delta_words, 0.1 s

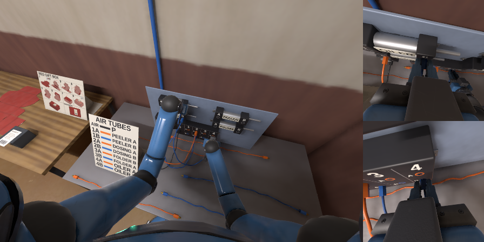R 196 811 473, 20 77 61, 95 0 -30, 16. L 1 574 536, 20 78 59, 95 0 -31, 16. Base. Camera 1638, 0 78 62, 100 0 0

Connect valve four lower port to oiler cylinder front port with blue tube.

R left 1 up 1 tipaway 0 close 16 L near 1 tipaway 0 close 16 B499500500
